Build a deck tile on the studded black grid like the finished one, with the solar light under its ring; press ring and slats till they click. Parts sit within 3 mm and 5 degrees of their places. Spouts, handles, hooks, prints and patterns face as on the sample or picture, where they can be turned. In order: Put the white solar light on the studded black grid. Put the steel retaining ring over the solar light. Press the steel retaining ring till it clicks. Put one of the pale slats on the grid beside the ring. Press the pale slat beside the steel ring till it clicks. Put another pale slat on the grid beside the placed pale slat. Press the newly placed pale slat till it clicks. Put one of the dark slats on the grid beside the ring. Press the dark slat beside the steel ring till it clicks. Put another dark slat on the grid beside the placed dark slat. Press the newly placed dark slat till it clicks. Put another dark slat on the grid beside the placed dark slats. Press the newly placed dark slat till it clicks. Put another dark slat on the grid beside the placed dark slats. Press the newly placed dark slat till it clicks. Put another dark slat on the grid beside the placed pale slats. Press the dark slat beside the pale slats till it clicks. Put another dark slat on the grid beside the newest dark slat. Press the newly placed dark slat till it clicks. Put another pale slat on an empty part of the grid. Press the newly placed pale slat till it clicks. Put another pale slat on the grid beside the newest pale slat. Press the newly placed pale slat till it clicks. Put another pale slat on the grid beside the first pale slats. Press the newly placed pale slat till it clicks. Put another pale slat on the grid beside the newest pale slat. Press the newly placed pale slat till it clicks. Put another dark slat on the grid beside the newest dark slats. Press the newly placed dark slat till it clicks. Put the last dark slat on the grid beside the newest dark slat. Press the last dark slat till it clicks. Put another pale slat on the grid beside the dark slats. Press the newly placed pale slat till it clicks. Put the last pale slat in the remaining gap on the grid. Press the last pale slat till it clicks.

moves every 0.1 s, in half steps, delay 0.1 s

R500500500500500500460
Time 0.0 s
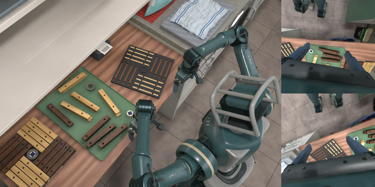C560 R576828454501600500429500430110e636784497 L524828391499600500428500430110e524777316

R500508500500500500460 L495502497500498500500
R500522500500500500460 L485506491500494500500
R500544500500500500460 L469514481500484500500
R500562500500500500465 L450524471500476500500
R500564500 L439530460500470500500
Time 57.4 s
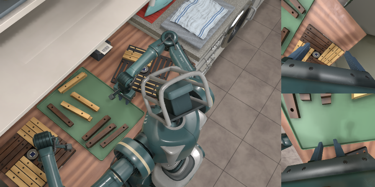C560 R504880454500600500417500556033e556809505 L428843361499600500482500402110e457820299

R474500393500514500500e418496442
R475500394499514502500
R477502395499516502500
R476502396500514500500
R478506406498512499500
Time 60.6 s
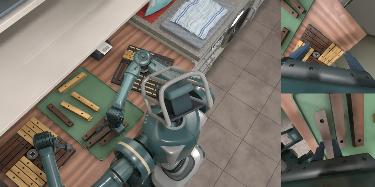C560 R494883412500600500430500571025e525812477 L428843361499600500482500402110e457820299

R514468580500490500500
R516486597500488500500
R517496604501486498500
R516500606501486498500
R516500606501486498500
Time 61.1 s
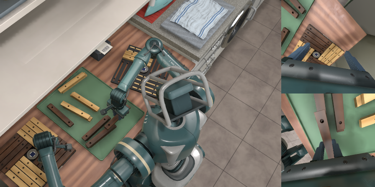C560 R497877434500600500423500564025e538808493 L428843361499600500482500402110e457820299

R517500607500486500500e576498552
R517500607500486500500e577498546
R518500605500486500500e575498538
R516500606503486499500e572506534
R516500606502486501500e571508529
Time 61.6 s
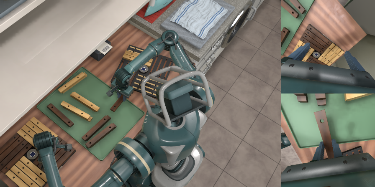C560 R502877462500600499416500554025e559808507 L428843361499600500482500402110e457820299

R517500607500486500500e567506523
R517500607500486500500
R516498606501486498500
R517498604503486499500
R517502604502486501500
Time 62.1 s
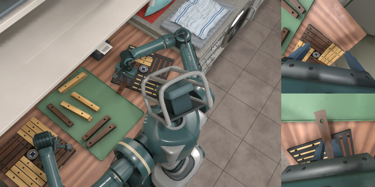C560 R506877490500600499410501543025e576810512 L428843361499600500482500402110e457820299

R515510594500488500500
R512518579500490500500
R508524549
R503524520
R500516504
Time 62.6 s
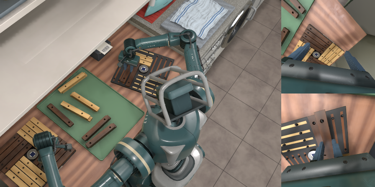C560 R509881509500600499406500535025e583813514 L428843361499600500482500402110e457820299

R500506500500498500500
hold
hold
R499504497
R497510496
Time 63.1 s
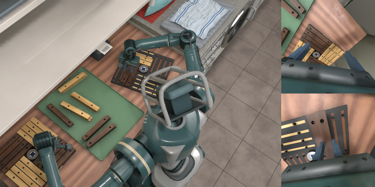C560 R509883510500600500406500534025e583814514 L428843361499600500482500402110e457820299

R498514499
R500516500
R500514500
R500512500
hold
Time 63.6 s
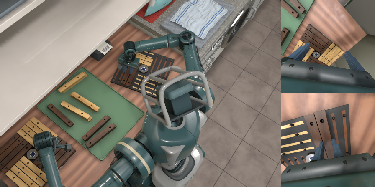C560 R509886509500600500406500534025e583815514 L428843361499600500482500402110e457820299

hold
hold
R500500500500500500510
R500500500500500500508
hold
hold
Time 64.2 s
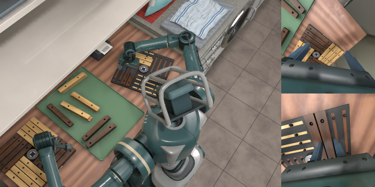C560 R509887509500600500406500534033e583816514 L428843361499600500482500402110e457820299

R498498499
R498494499
R500492500500500500480
hold
hold
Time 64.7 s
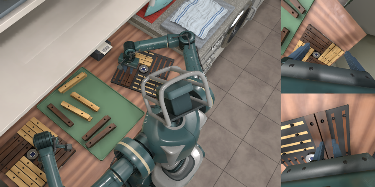C560 R509886509500600500406500534020e583815514 L428843361499600500482500402110e457820299

hold
R500504500
R500510500e494494499
R500518500e496502500
R500520500e496506500
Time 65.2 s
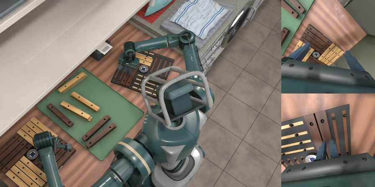C560 R509887509500600500406500534014e582815514 L429843361499600500482500402110e457820299

R500528500
R500532500
R500536500
hold
hold
R500520500
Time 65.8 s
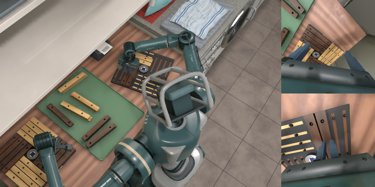C560 R509887509500600500406500534014e582815514 L429843360499600500482500402110e457820299

R499504497
R492476485500502500500
R483452464501504503527
R471456435501508503500
R463480412500512500500
